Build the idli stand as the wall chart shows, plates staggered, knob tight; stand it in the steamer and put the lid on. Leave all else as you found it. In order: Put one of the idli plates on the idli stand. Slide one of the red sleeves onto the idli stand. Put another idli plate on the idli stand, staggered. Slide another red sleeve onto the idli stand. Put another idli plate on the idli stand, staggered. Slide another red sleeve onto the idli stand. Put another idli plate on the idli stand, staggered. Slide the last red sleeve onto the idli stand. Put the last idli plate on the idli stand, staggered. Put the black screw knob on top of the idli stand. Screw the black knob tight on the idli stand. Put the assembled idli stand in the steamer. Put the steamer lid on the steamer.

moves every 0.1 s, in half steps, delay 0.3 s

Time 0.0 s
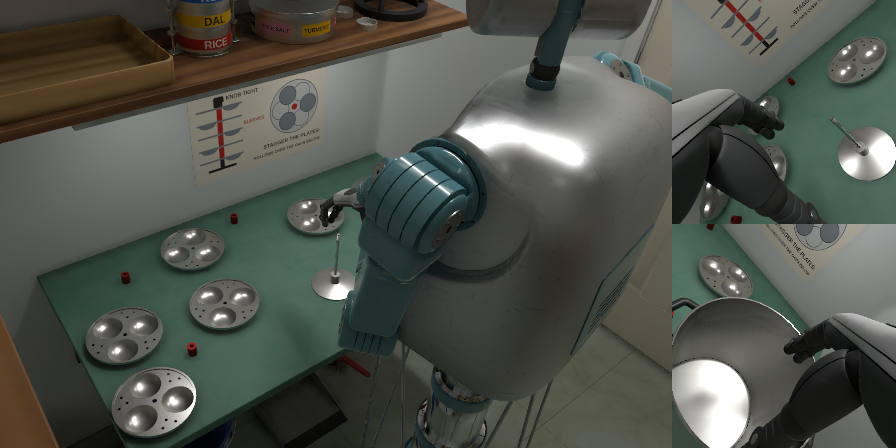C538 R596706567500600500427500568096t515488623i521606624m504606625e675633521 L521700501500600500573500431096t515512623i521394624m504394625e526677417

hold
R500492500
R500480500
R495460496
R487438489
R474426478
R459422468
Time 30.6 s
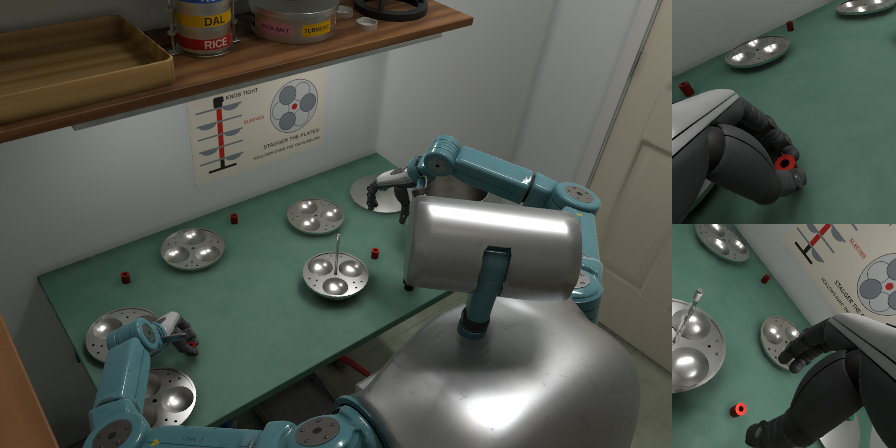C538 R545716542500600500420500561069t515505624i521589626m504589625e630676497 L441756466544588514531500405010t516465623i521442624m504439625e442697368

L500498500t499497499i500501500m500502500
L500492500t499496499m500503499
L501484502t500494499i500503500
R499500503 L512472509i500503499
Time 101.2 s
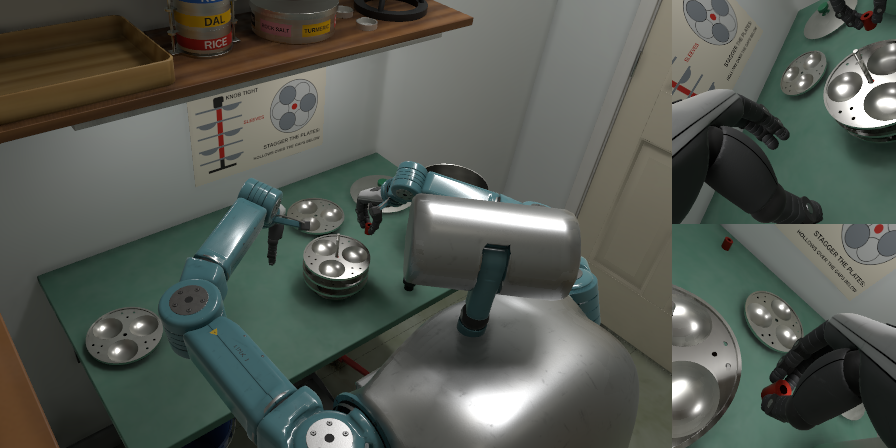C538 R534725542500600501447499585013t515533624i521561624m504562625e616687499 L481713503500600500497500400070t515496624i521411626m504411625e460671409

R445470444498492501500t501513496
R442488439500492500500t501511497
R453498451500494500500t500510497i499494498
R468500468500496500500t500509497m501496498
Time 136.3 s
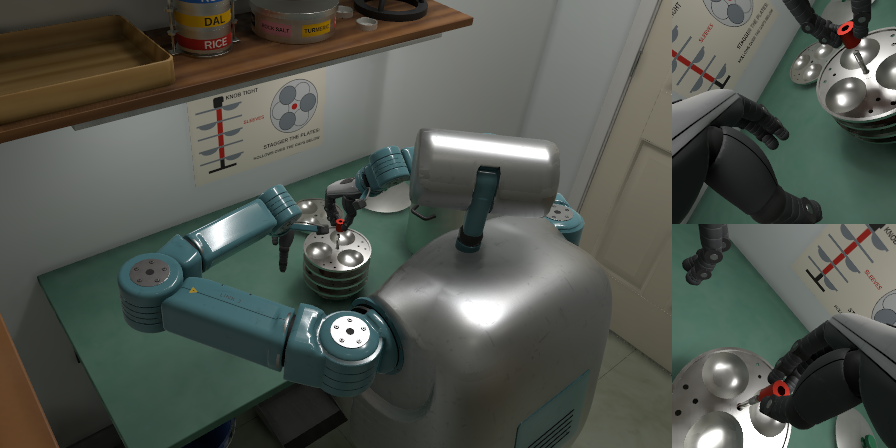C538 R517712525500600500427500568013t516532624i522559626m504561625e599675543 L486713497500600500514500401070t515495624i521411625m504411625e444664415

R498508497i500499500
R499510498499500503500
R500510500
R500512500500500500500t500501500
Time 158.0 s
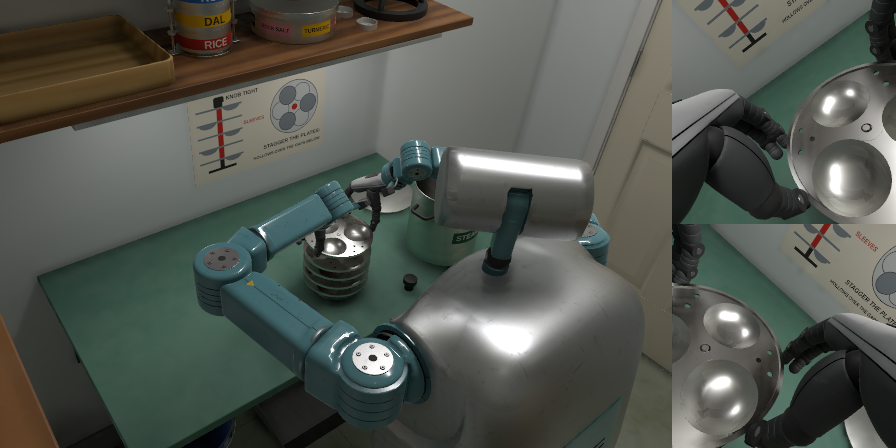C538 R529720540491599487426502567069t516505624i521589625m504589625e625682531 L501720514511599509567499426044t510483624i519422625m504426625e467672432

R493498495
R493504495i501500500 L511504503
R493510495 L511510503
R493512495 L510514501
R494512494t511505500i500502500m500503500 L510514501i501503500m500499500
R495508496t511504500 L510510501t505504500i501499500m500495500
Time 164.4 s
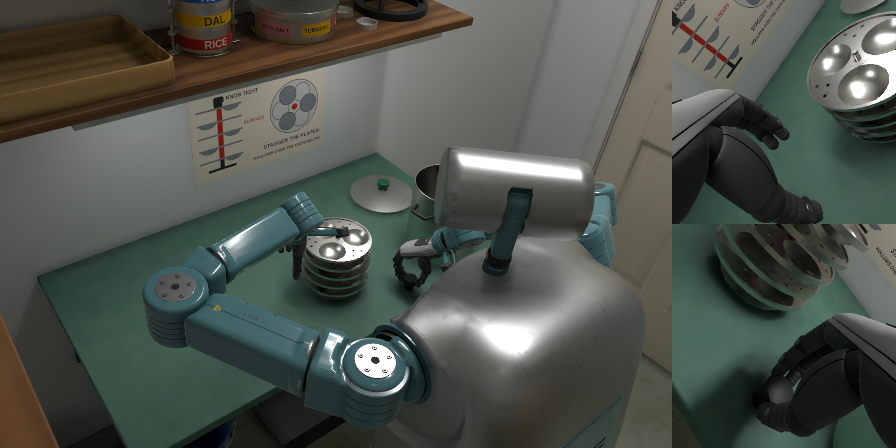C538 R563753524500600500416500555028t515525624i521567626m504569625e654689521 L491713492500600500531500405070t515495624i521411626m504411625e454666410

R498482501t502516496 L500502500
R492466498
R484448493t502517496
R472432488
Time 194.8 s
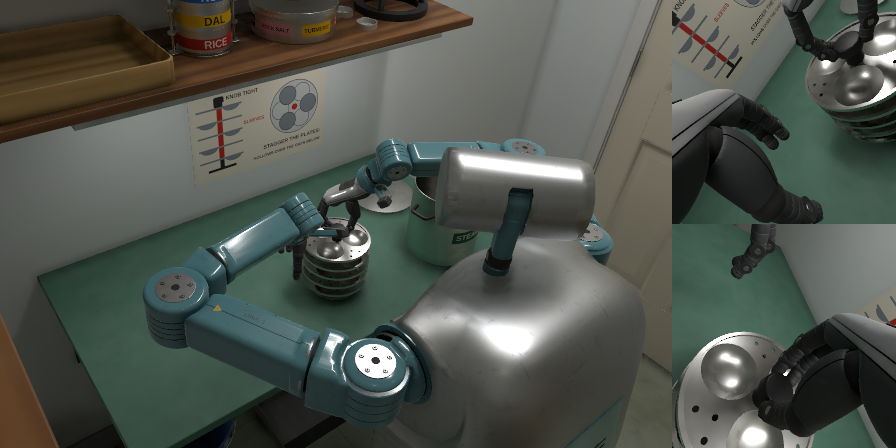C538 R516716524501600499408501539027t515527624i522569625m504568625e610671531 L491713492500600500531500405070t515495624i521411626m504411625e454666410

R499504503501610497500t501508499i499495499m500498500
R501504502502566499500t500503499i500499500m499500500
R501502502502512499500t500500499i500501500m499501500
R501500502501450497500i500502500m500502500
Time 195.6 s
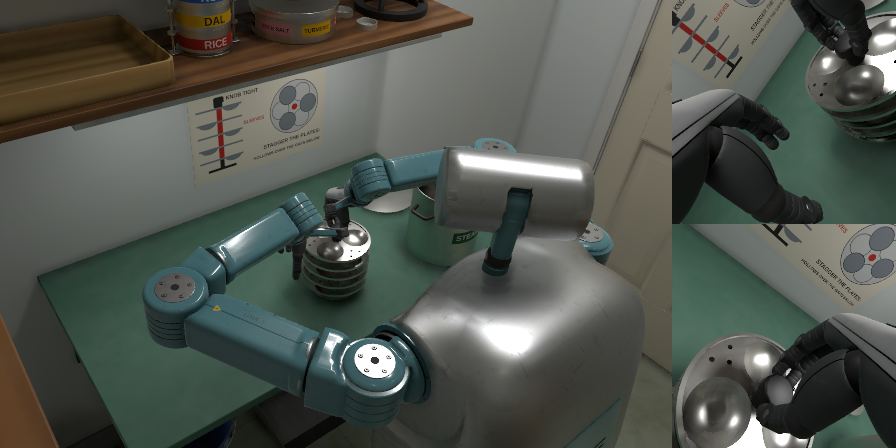C538 R516716524501600499442501582032t516523624i521570625m503570625e599670529 L491713492500600500531500405070t515495624i521411626m504411625e454666410

R501498502501402502500t500498500
R501496502499406503500
R502500503498408501500m501501500
R499500503500408500500
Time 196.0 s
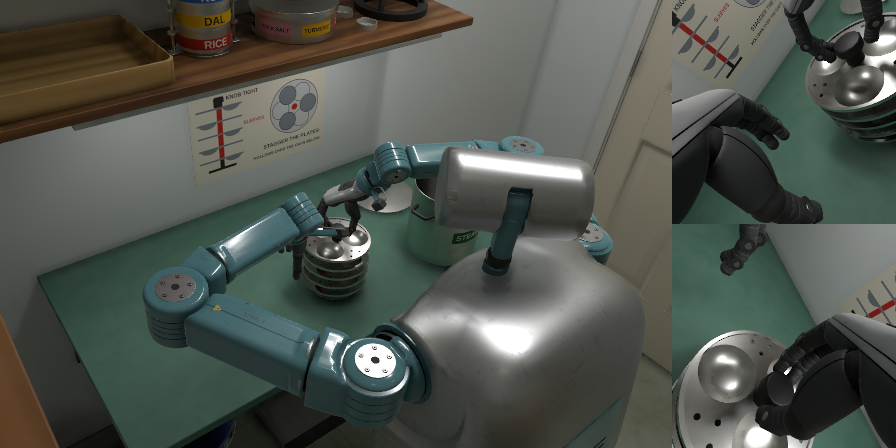C538 R516716524501600500401501516036t515522624i521573625m503572625e611670531 L491713492500600500531500405070t515495624i521411626m504411625e454666409

R498500501500400500500
R500500500500392500500
R500500500499420503500
R500500500501464502500
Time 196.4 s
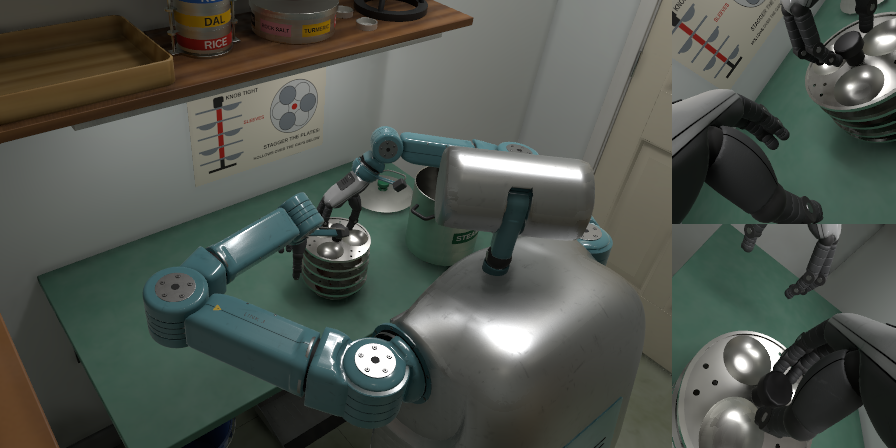C538 R516716525501600500414501448037t515521624i521573625m504573625e605675530 L491713492500600500531500405070t515495624i521411626m504411625e454666410

hold
hold
Ri500499500m500499500
R500500500500500500500t500504500i500495500m500495500
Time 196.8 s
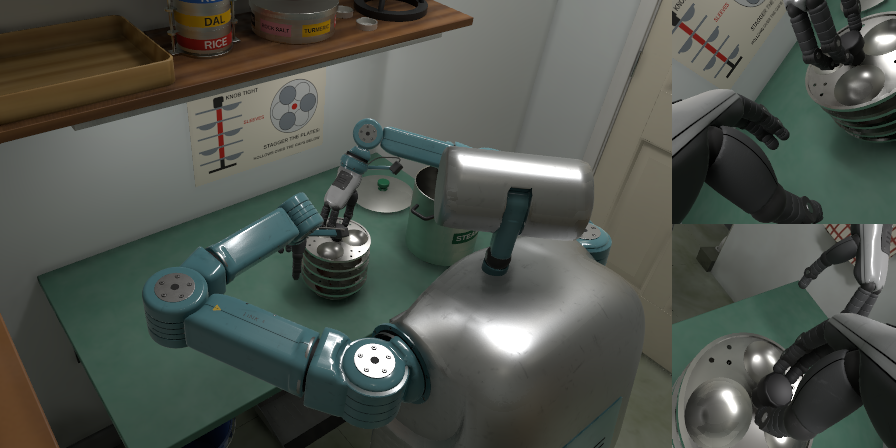C538 R516716525500600500439500421037t515521624i521573625m504573625e596676528 L491713492500600500531500405070t515495624i521411626m504411625e454666410

hold
Rm500496500
R500502500t500500501i500499500m499500500
Rt501510498i499492498m500497499
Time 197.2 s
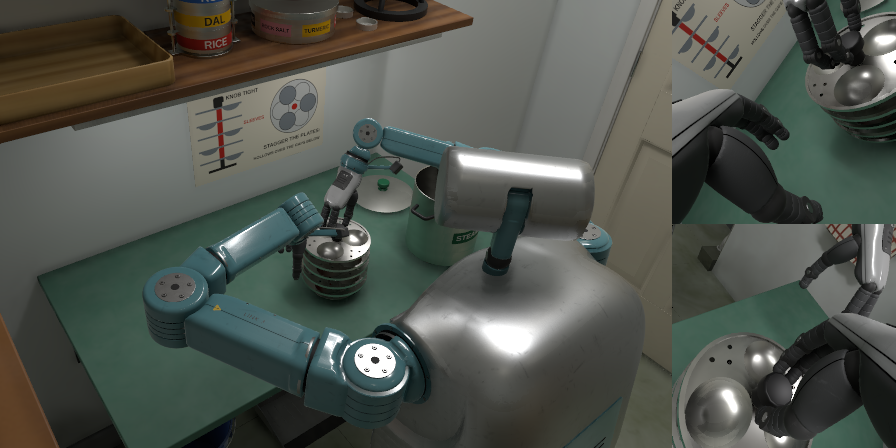C538 R516716525500600500439500421032t515523624i521571626m504570625e596676528 L491713492500600500531500405070t515495624i521411626m504411625e454666410

Rt502524493i499483495m500492497
Rt503531488i499478493m501489496
Rt503527491i499481494m501491497
R501502502500532500500t502525491i499481494m501490497
R500504500501576497500t502522493i499483495m500491497
R500506500500598500500t501518495i499485496m500492498
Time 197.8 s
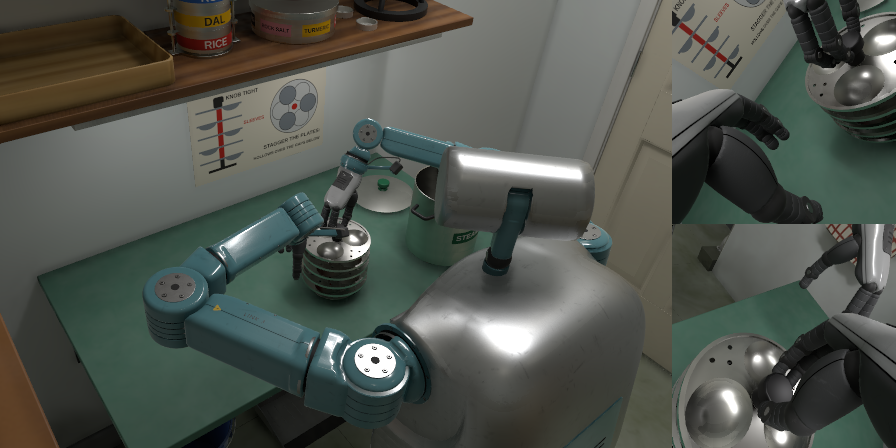C538 R516716525500600500439500421026t515527624i521569625m504569625e596676528 L491713492500600500531500405070t515495624i521411626m504411625e454666410

R500506500500600500500t501515496i499487497m500494499e563480512
R500506500498596501500t501511497i499490498m500496499
R500506500498592501500t501509498i499492498
R501508502500592500500t501508498
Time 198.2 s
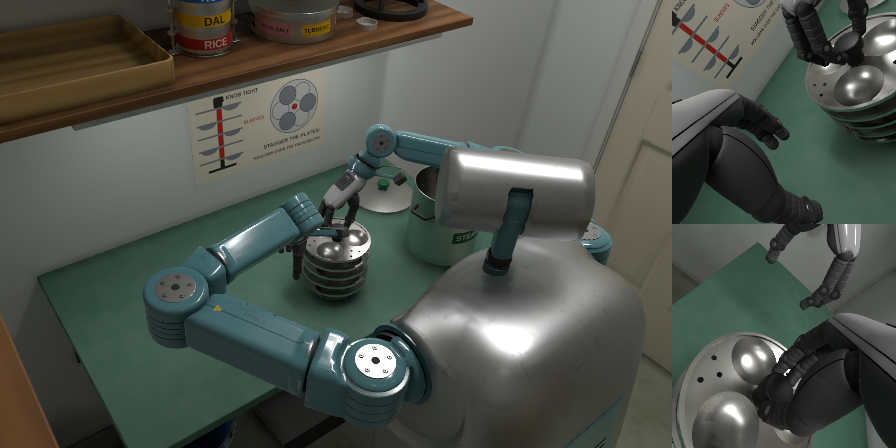C538 R516716525501600501407501464027t515527624i521569625m504568625e609674531 L491713491500600500531500405070t515495624i521411626m504411625e454666409

R499508503500596500500t501509498
R498506501500606500500t501512497i500491498
R499506503499614498500t502517496i500488497m501494499
R499506503500618500500t502520495i499486497
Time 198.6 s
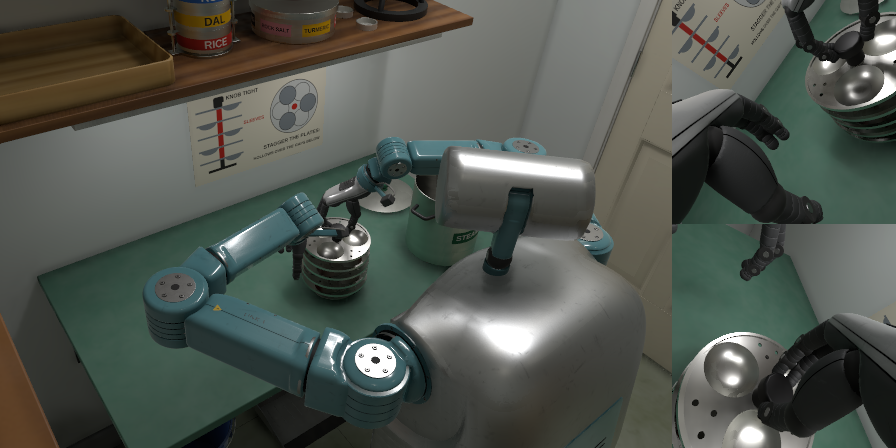C538 R516716524501600500405501532028t515525624i521569625m504568625e610670531 L491713491500600500531500405070t515495624i521411626m504411625e454666409

R501506502502606499500t501513497i499491498m500496499
R500504500502562499500t500503500i499499500m500500499
R500502500501508497500t500499500i500501500m500501500
R500502500499446498500t501499500i500502500m500502500e544494516
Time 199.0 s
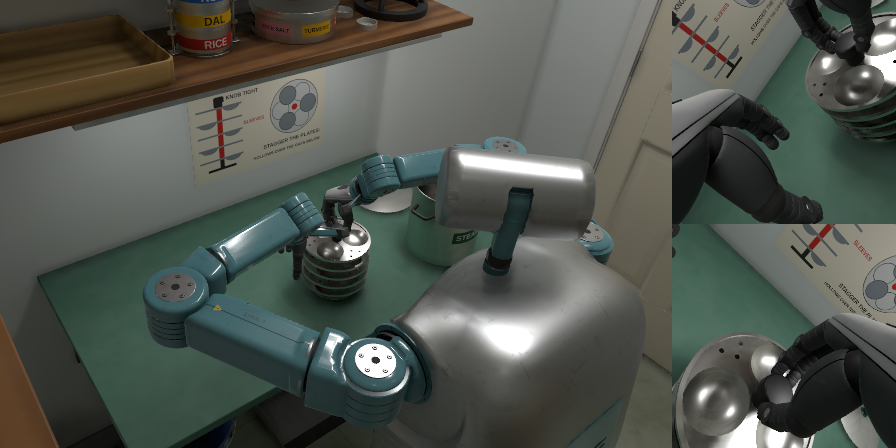C538 R516716525499600499459501591027t515525624i521567625m504567625e593671527 L491713491500600500531500405070t515495624i521411626m504411625e454666410

R502502499500400500500t500498500i500503500m500503500
R503500498500384500500t500498500i500503500m500503500
R502498499500386500500e573502515
R500498500501394502500e553492508
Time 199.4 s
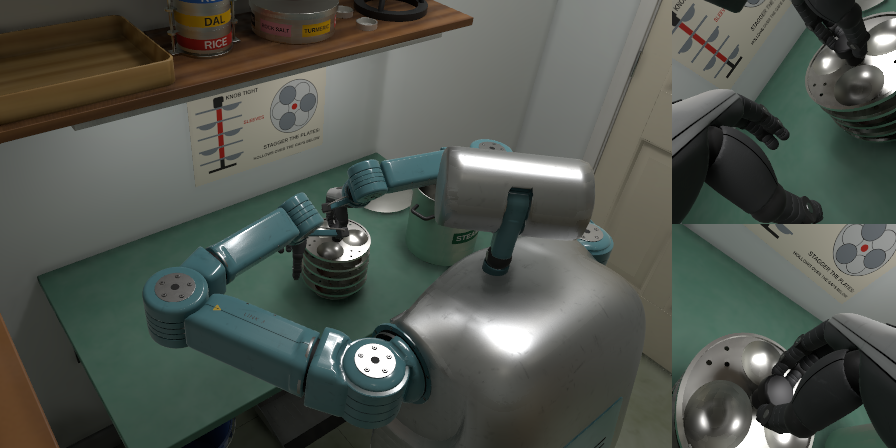C538 R515717525500600499449501586031t515523624i521570625m504569625e600671529 L491713492500600500531500405070t515495624i521411626m504411625e454666410

R501498502499402503500m500501500
R501498502498406501500i500501500m500501500
R499500503500408500500t500499500m500501500
R498498501501406502500t500502500i500497500m500498500
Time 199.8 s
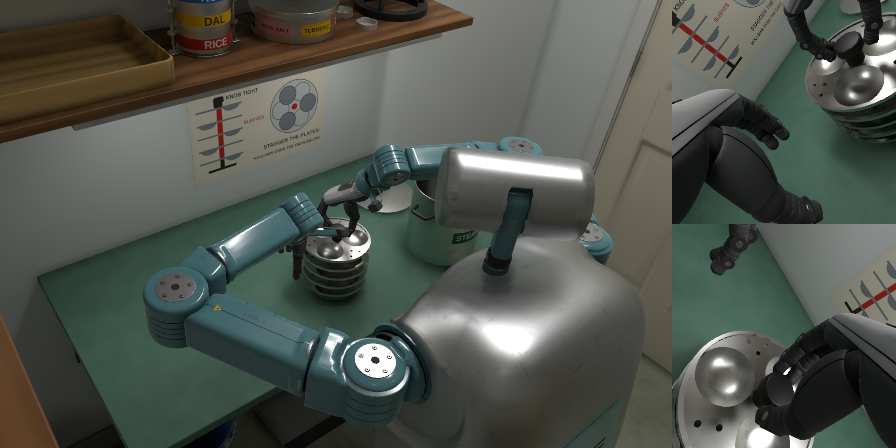C538 R516717524501600500403501523035t515521624i521572625m504572625e611671531 L491713492500600500531500405070t515495624i521411626m504411625e454666409

R500500500500400500500t500505500i500495500m500496500e439534487
R500500500500394500500
R500502500498424501500t501506499i500496499m500499500
R500500500t501517495i499488496m500497498
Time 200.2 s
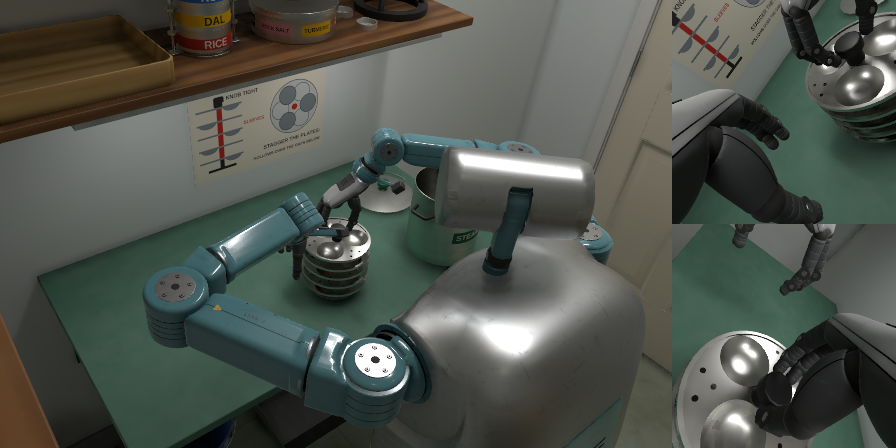C538 R516716525501600500411501455035t515522624i521572625m504572625e604676530 L491713492500600500531500405070t515495624i521411626m504411625e454666410

R501502502502530499500t502529490i499482494m501493497
R500504500503580498500i499483495
R500504500503600501500t502528490i499481494m500492498
R500504500501598502500e561480513
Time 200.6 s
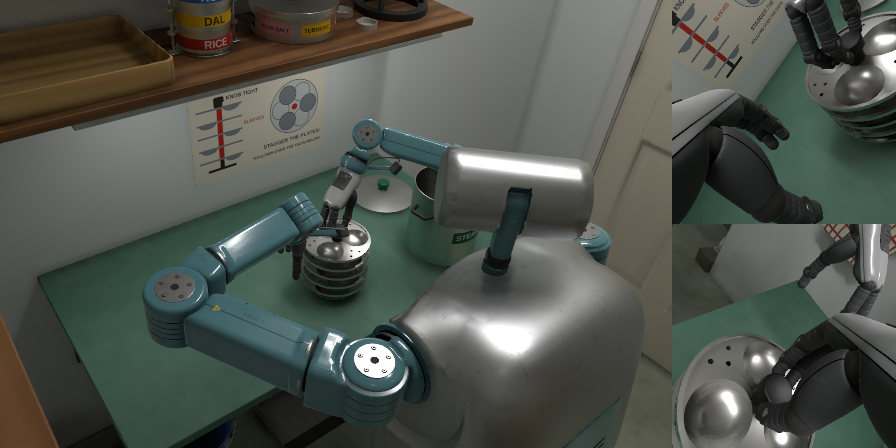C538 R516716525501600499436500424028t516525624i521569625m504569624e598678528 L491713492500600500531500405070t515495624i521411626m504411625e454666410

R498504501498594501500t503525492i499483495
R498506501500590500500t503522493i499485496m501493498e516468504
R498506501500590500500t502520495i499487497m501494499
R499506503500594500500t502516496i499490498m501496499
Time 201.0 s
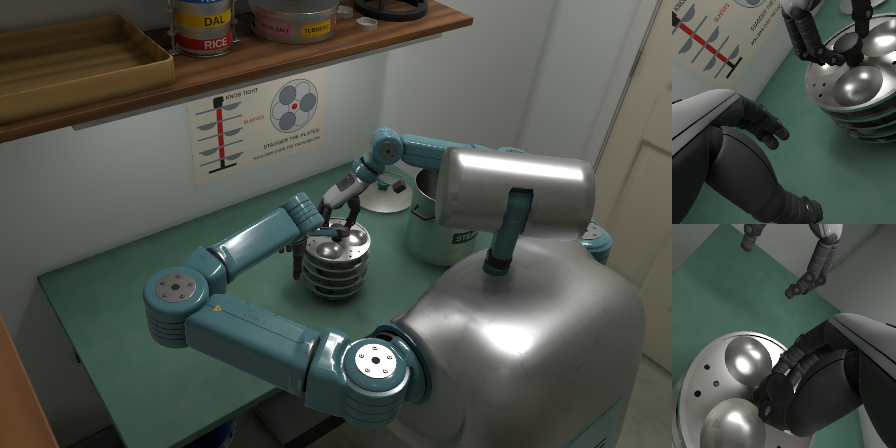C538 R516717524501600500401501483027t515527624i521568625m504569624e611674531 L491713492500600500531500405070t515495624i521411626m504411625e454666409

R499506503500602500500t502514496i499491498
R499506503502612499500t502511497i499493498m500497499e429492485
R499506503501618497500t502510498
R499504503502606499500t501507499i500496499m500498500
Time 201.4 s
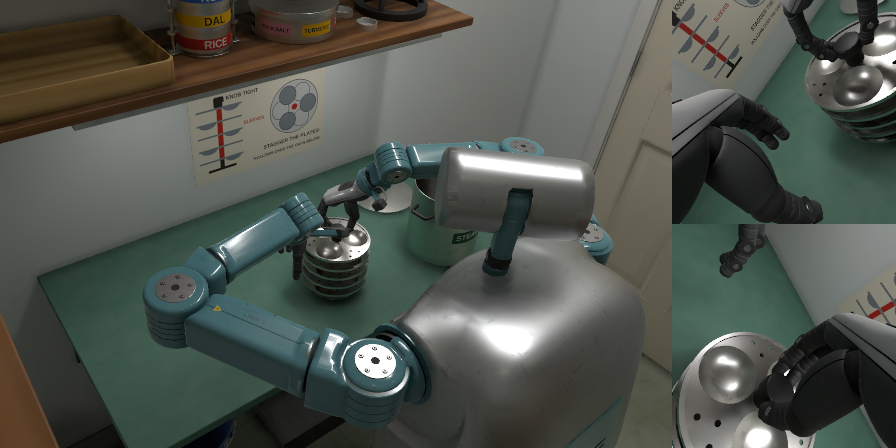C538 R516717524500600499413501549027t514526624i521569625m504569625e607671531 L491713491500600500531500405070t515495624i521411626m504411625e454666410

R501502502502562499500t500502500i500499500m500499500
R501500502502506499500t500501500i500501500m500501500e492494498
R503500501499444498500t500499500i500502500m500502500e544492516
R503500501499402498500t500499500i500502500m500503500
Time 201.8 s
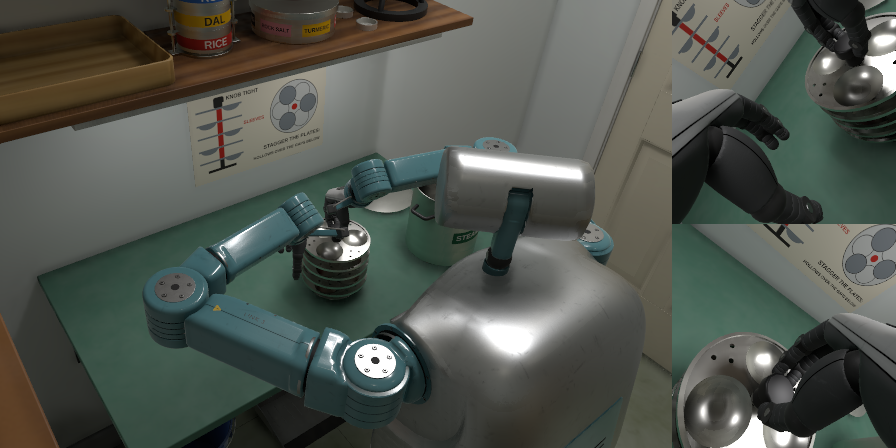C538 R515717524499600499472501596029t514525624i521569625m504569625e591670526 L491713492500600500531500405070t515495624i521411626m504411625e454666410

R503500501500386500500t500498500i500503500m500503500
R502500499501386502500t500498499m500502500e573498515
R502498499501394502500
R501498502501402502500t500498500
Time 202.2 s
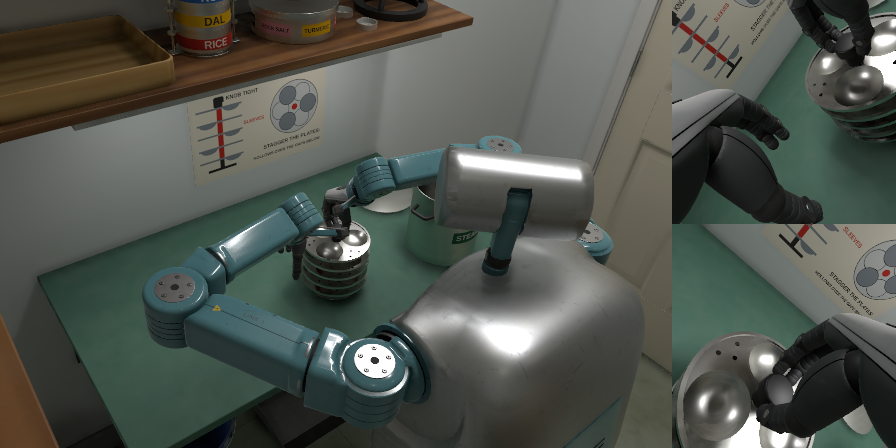C538 R516717524501600499432502574033t515523624i521571625m504571625e604670530 L491713492500600500531500405070t515495624i521411626m504411625e454666410

R500500504498406501500
R500500504498410501500m500501500
R501498502501410502500
R500500500500402500500
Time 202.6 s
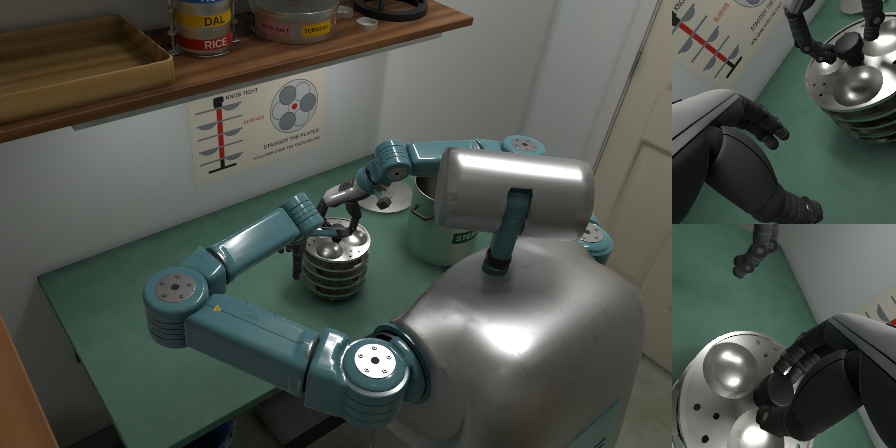C538 R516717524501600500400501506036t515521624i521573625m504573625e611671531 L491713492500600500531500405070t515495624i521411626m504411625e454666410

R500500500500394500500
R499500498501420502500
R499500498501464502500
R503500501
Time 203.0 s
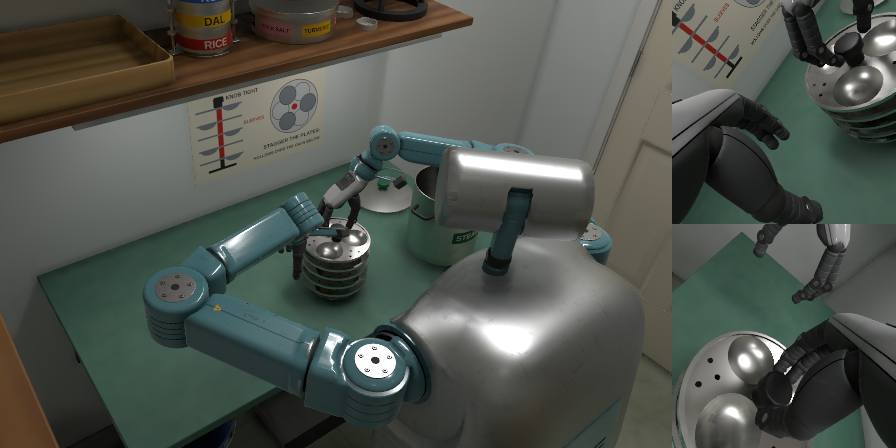C538 R516716525501600500420501440038t514520624i521573625m504573625e600676529 L491713492500600500531500405070t515495624i521411626m504411625e454666410

hold
hold
hold
Rt501504500i500497500m500497500 Lt500496500i500503500m500504500
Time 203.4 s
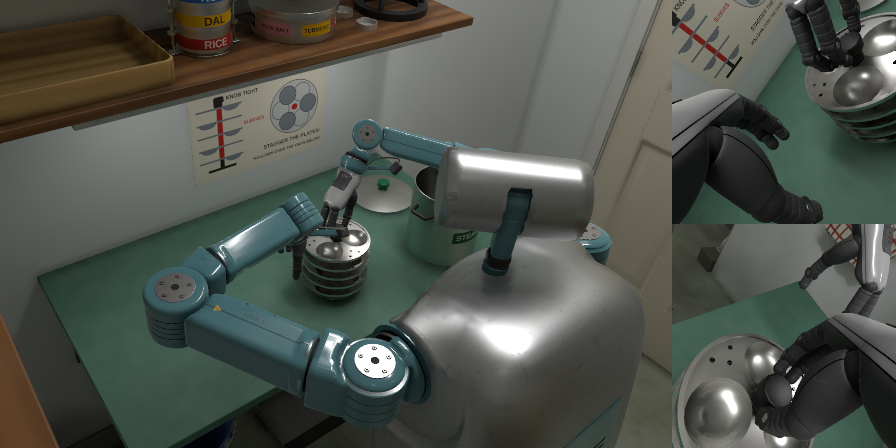C538 R516716525500600500439500421038t514520624i521573625m504573625e596676528 L491713492500600500531500405070t515495624i521411626m504411625e454666410

Rt501505500i500496500m500496500 Lt500491500i500508500m500510500
Lt500488500i500511500m500512500
Rt500501500i499500500m500501500 Lt500489500i500511500m500512500
Rt501510498i499494499m500498500 Lt500490500i500511500m500505500
Rt502520494i499487497m500495498 Lt500498500i500505500m500505500
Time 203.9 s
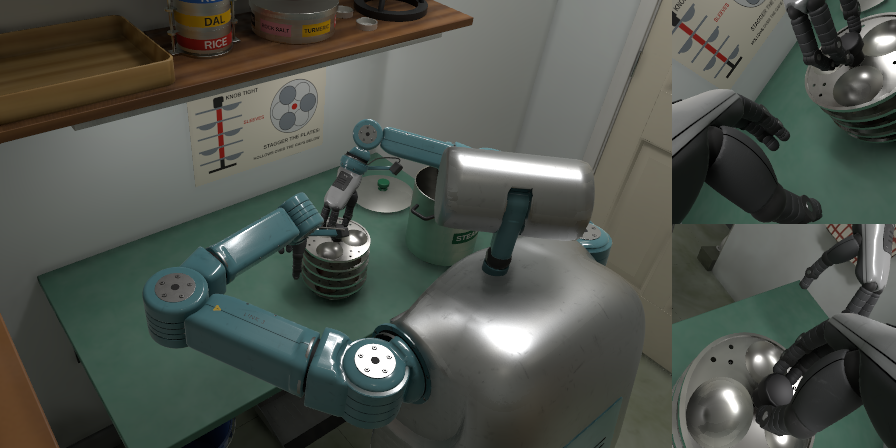C538 R516716525500600500438500421032t515524624i521571625m504571625e596676528 L491713492500600500531500405059t515490624i521416626m504417625e454666410

Rt501516496i500489498m500495499 Lt500498500i500505500m500504500
Rt501516495i500488497 Lt500497500
Rt501518494i500487496m501495498 Lt500493499i500506499m500502499
Rt501519494 Lt499500500i500501500m500501500
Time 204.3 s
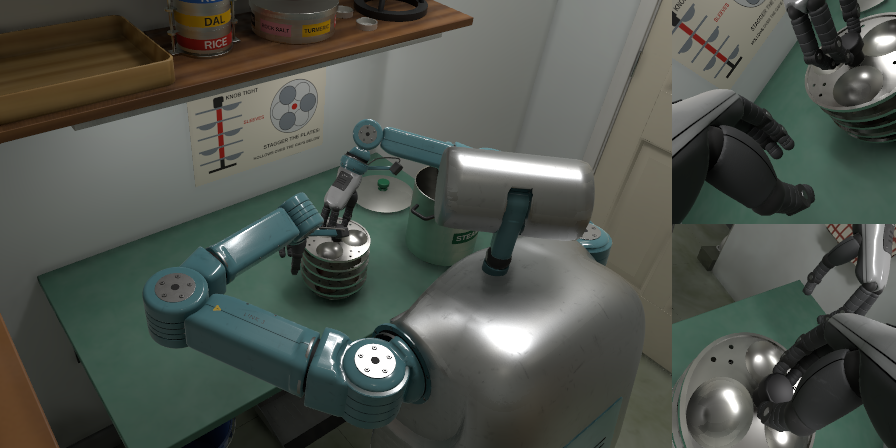C538 R516716525500600500438500421028t516527624i521570625m504570625e596676528 L491713492500600500531500405040t515481625i521427626m504426625e454666410

R498500501500512500500i499486496m500493498 L501500502502500499500t500499500
R498502501501554497500 L502502503504498495500
R500504500502590499500t502520494i499485496e574490520 L504502507507498492500i500499500
R500504500500598500500t502522493i499484496m501492498 L504502511512496489500
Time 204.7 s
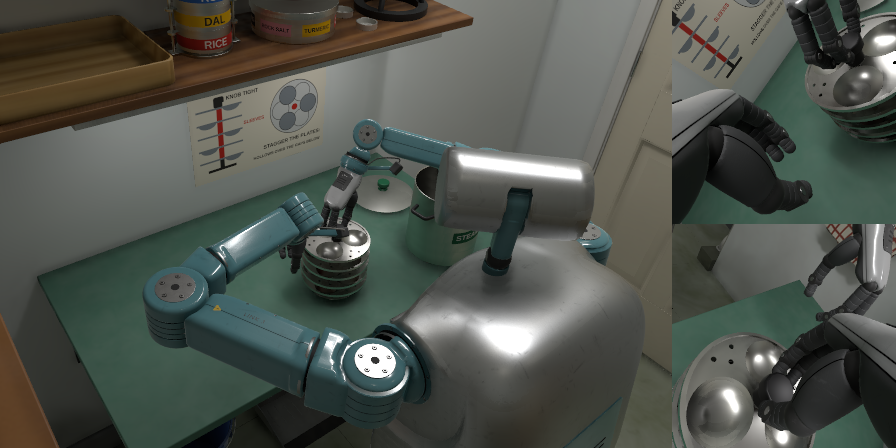C538 R516716525500600500437500422027t516527624i522569625m504569624e597676528 L491713492500600500531500405033t515478624i521430625m504429625e454666409

R500506500498594501500t502524492i499483495 L506504515516494484500
R500506500498590501500 L507506517518494483500
R501506502500590500500t503522493i499485496 L507506517518494483500
R501506502500594500500t503520494i499486496m500493498 L508506518519494480500
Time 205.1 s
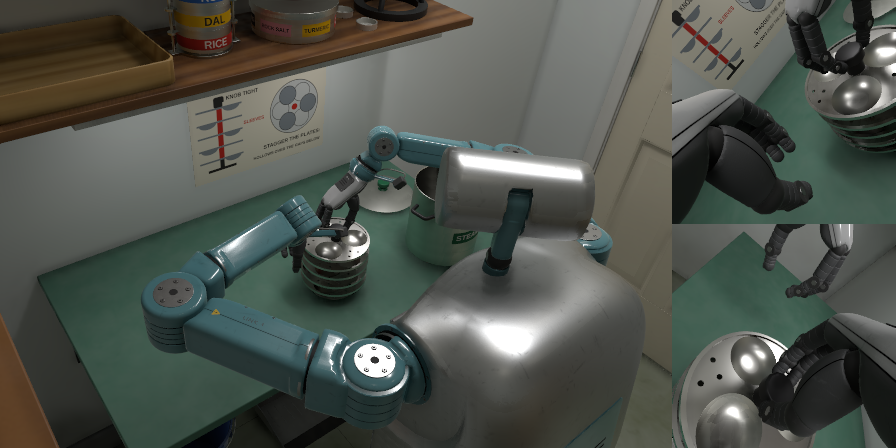C538 R516717524501600500404501472027t515527624i521569625m504569624e610673531 L492713494507600507533504406034t515478624i521429626m504429625e453669407

R501506502500600500500t503519494 L511506519520494479500e495526484
R499506503500608500500t502518495i499487497m500494498 L512508521522494478500e498530485
R499506503499616498500t502517495 L510508522523492475500e500538484
R499506503501620497500t502516496i499488497m500495499 L510508522524492474500e503544485
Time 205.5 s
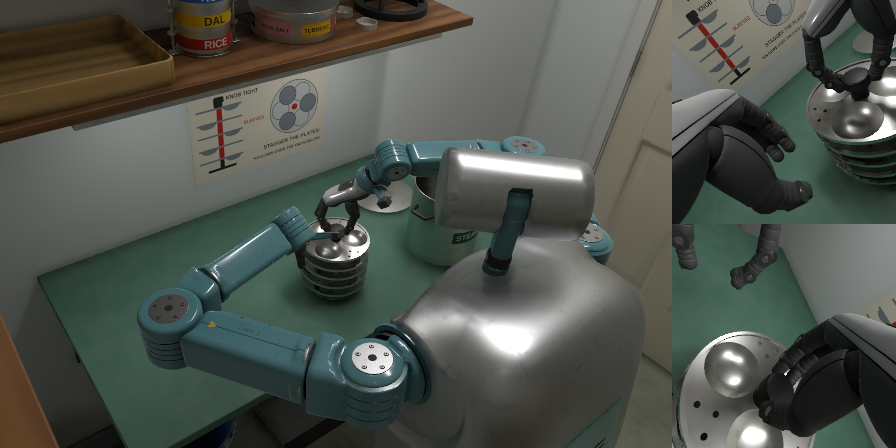C538 R516717524500600499408501539027t515527624i521569625m504569625e608670531 L495714498520596521539512409034t515478624i521429626m504429625e452675405

R502504503502592499500t501508499i500494499m500497500e423510475 L511510524525492476500e506552487
R504502502502542499500t500501500i500501500m500501500 L512510525525490476500e508554491
R503502501501480497500t500499500 L515508526524492474500
R503502501501424497500i500502500m500502500 L516508523524492474500
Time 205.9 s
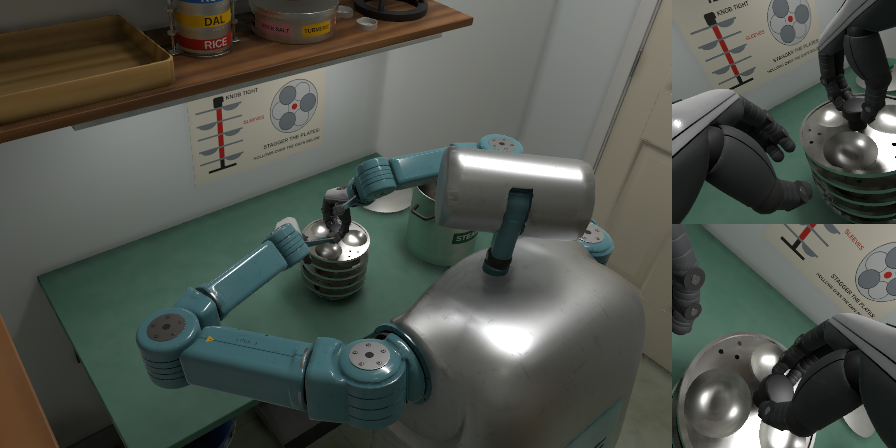C538 R515717524500600499465501594027t515526624i521569625m504569625e592669526 L498716503535585538546520414034t515478624i521429626m504429625e453684401

R503500501500392500500t500498500i500502500m500503500e587500526 L514508520520494482500
R503500501500384500500i500502500m500503500 L512508516514496488500
R502498499500388500500i500502500m500501500e567496512 L512508516508498493500
R500498500500398500500 L514510517504498495500
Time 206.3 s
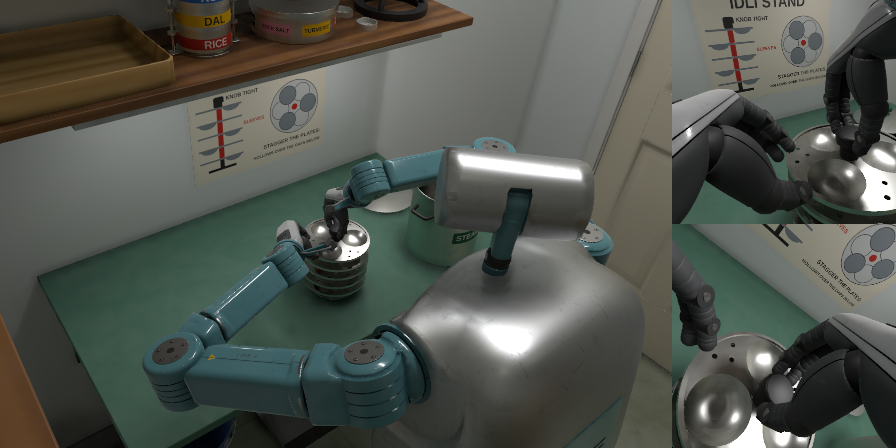C538 R515717524501600499442501582031t515524624i522571625m504571625e602670530 L501717509547570554556525421034t515478624i521429626m504429625e456696400

R501498502499404503500t500498500 L517512518
R501500502498408501500m500501500 L512514514
R500500504500410500500t500497500 L507512508
R499500503500408500500 L504512502
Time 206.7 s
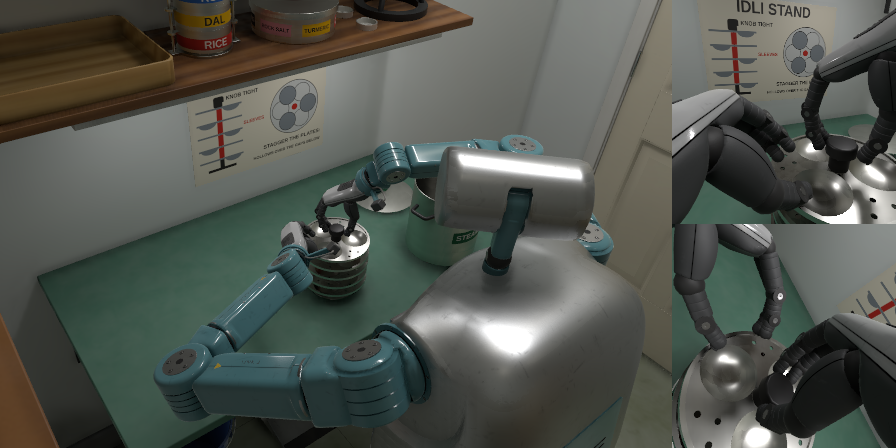C538 R516717524502600500401502516034t515523624i522573625m504572625e611671531 L504719513549564559558526423034t515478624i521429626m504429625e459701403

R500500500500398500500 L501512502
R500500500501400502500 L500510500
R499500498499436503500
hold
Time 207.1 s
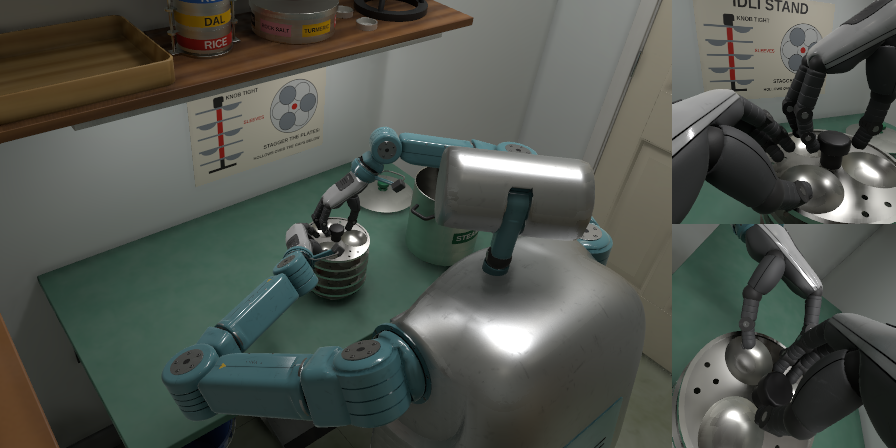C538 R516717525501600500413501450038t515521624i522573625m504573625e602675529 L506721514549564559558526423034t515478624i521429626m504429625e460703404

hold
R501500502502500499500
hold
hold
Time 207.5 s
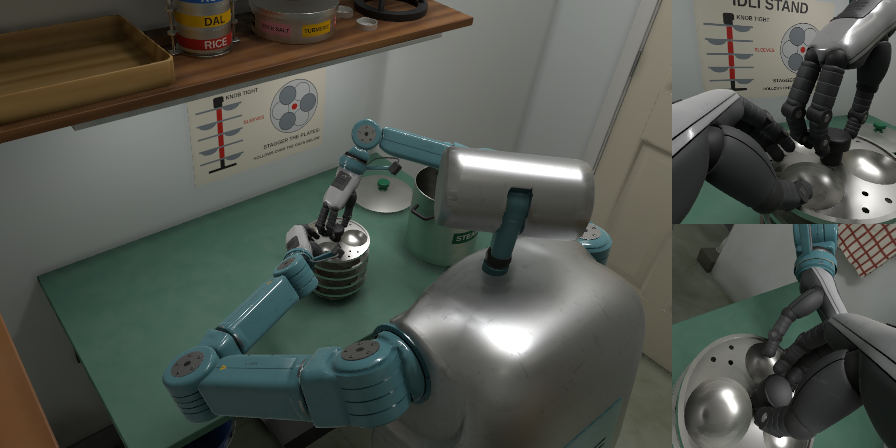C538 R516716525500600500439500421038t515520624i522573625m504573625e595676527 L506722514549564559558527423034t515478624i521429626m504429625e460703404

R498502501
Rt500503500i499497500m500498500
R499502503t500505500i499495500m500496500
R499500503
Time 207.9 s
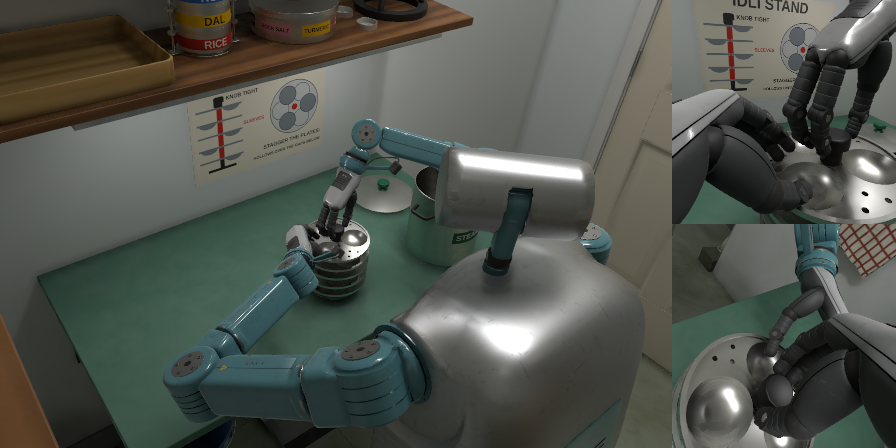C538 R516716525500600500439500421038t515520624i522573625m504573625e595676527 L506722514549564559558527423034t515478624i521429626m504429625e460703404

Rt499500500i500499500m500501500
Rt501509498i500493498m500499499
Rt502522494i500486496m500495498
Rt503532488i499478493m501490497
Rt503531488i499478493
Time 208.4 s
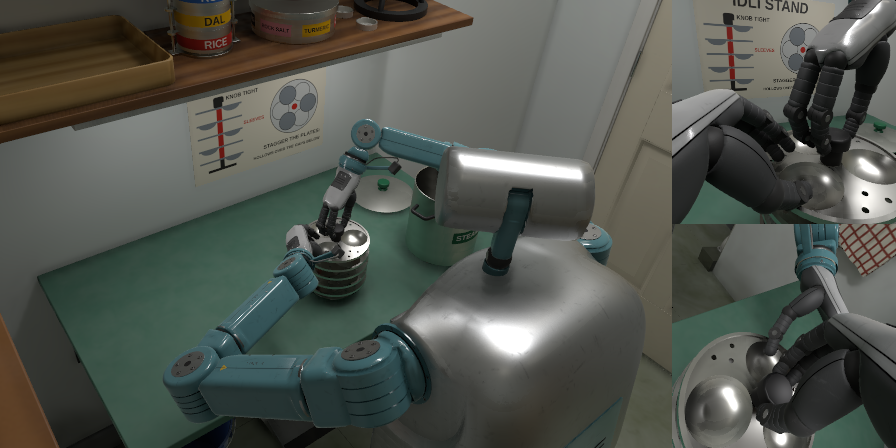C538 R516716525500600500439500421031t515524624i521570625m504571625e595676527 L506722514549564559558527423034t515478624i521429626m504429625e460703404

Rt503531488i499476492m500490497
Rt502529489i499477493m500491498
R500500500500504500500t502526491i499480494m500492498
R500500500500518500500t502523492i499483495m501494498
R500502500500532500500t501517495i499487497m501496499
R498502501500536500500t501512497i499491498m500497499 Lm499500500
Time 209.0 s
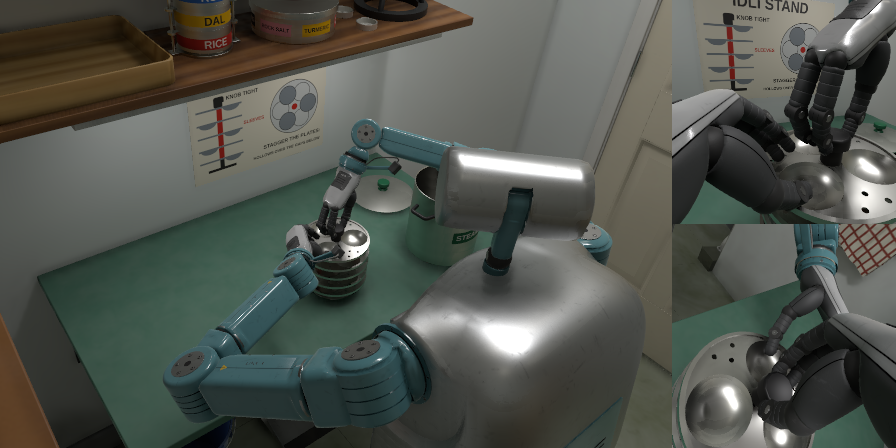C538 R516716525500600500438500421026t515527624i522569625m504568624e595676527 L506722514549564559558527423034t515478624i521429626m504429625e460703404

R498500501500538500500t502508499i499493499m500498500
R498500501500538500500t502506499i499495499m500499500
R498502501500538500500t502506499
R498502501500538500500t503506499e525486507 Lm500501500
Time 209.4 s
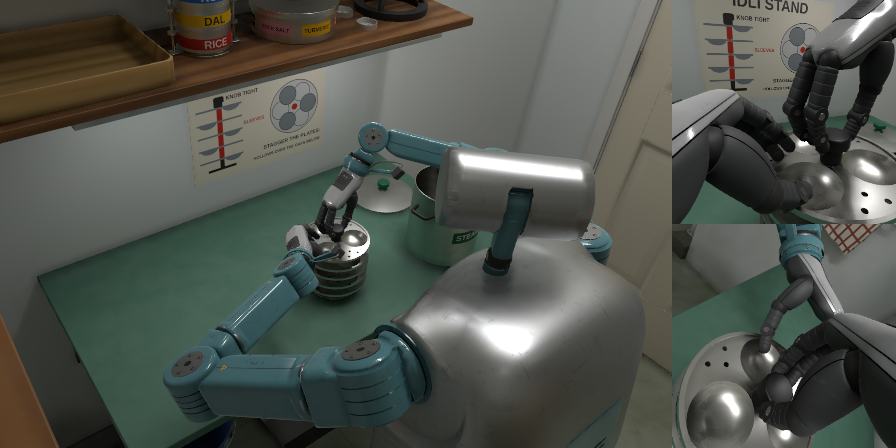C538 R516716525500600500422500437028t514526624i522569625m504569625e602676529 L506722514549564559558527423034t515478624i521429626m504428625e460703404

R498502501500538500500
R498502501500538500500t503509498i499494498
R500500500500538500500t503510498 Lm500502500
R500500500500538500500i499493498m500498499
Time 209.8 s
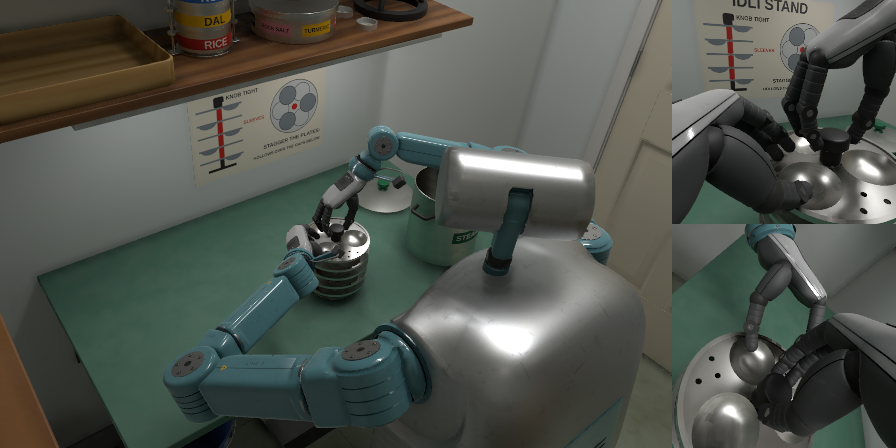C538 R515716525501600500408501461029t514525624i522569625m504569625e607674531 L506722514549564559558527423034t515478624i521429626m504428625e460703404

R498502501498538501500t503513497i499491498m500497499 Lm499502500
R498500501498538501500t503515496i499490498m500496499
R498500501500538500500t503517496i499489498
R498500501500538500500m500495499
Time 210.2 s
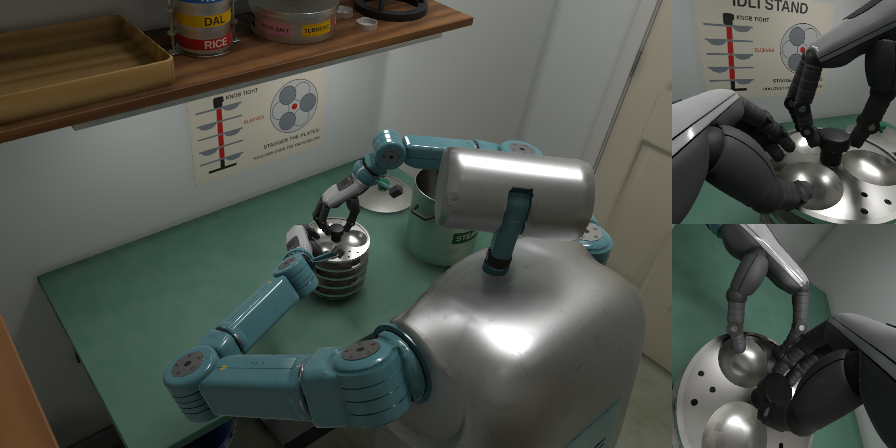C538 R515717525501600500401501489028t515525624i521569625m504569625e611672531 L506722514549564559558527423034t515478624i521429626m504428625e460703404

R498500501500540500500t504516496m500496499
R498502501500540500500t504514497i499491498 L498506501
R498502501500538500500t504511498i499493498m500498499e490488499
R498500501500538500500t504508498i499494498 Lm500502500
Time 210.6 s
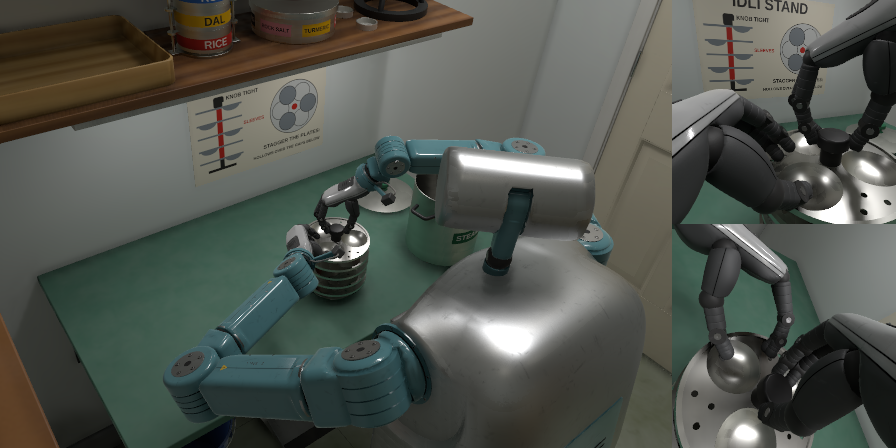C538 R515716525500600500401500517027t514526624i521568626m504568625e611671531 L506721514549564559558527423034t515478624i521429626m504428626e460703404

R498502501500538500500t504507499i500496499m500499500
R498502501500538500500t504506499
R500500500500538500500t503510498i500495499
R498500501500538500500t503512497i499494498m500498499
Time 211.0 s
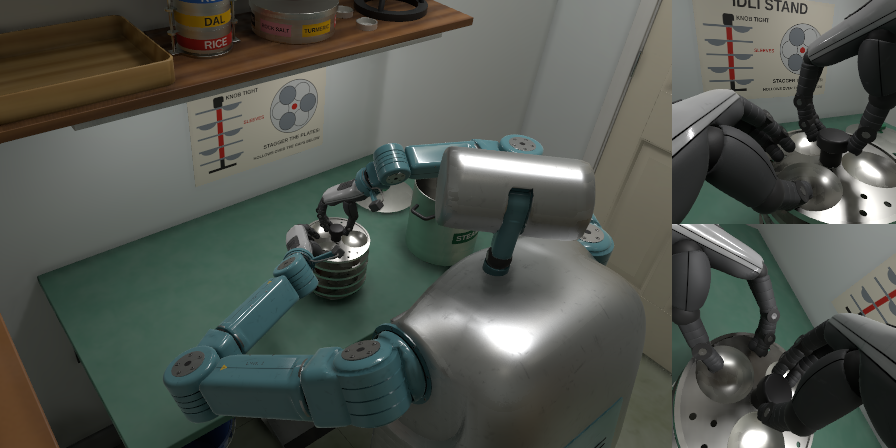C538 R515716525500600500410500544028t515525624i521568625m504568625e608669531 L506721514549564559558527423034t515478624i521429626m504428625e460703404

R498500501500536500500t502508498i499496499m500499499 Lm499502499
R498500501500522500500t501502500i500499500m500499500
Rt500499500i500501500m500501500
Rt501498500i500502500m500502500
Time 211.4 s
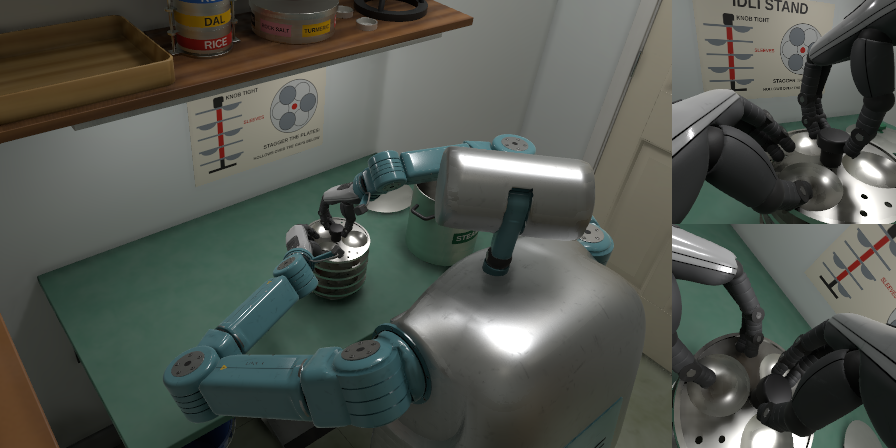C538 R515717525500600500426500567028t515525624i521568625m504568625e603669530 L506722514549564559558527423034t515478624i521429626m504429626e460703404

Rt501498500i500502500m500503500
Rt501498500i500503500m500503500 Lm500502500
Rt500496500i500505500m500504500
Ri500504500
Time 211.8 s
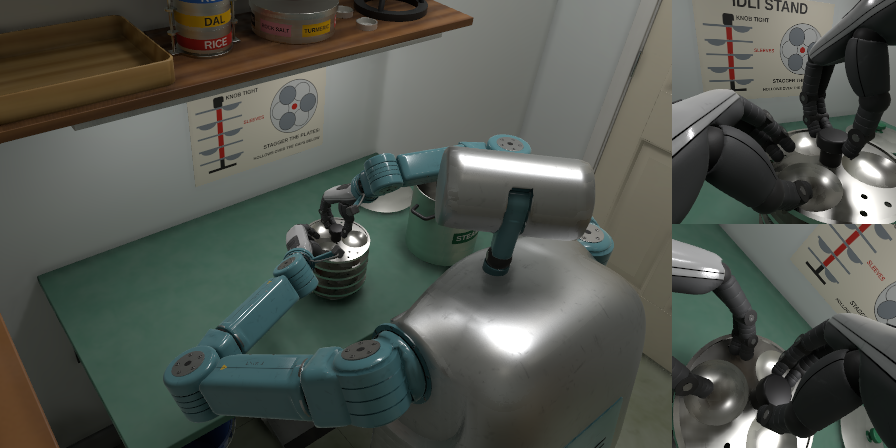C538 R515716525500600500430500572032t514522624i521570625m504570625e603669530 L506722515549564559558527423034t515478624i521429626m504429625e460703404

Rt500498500m500503500
hold
hold
hold
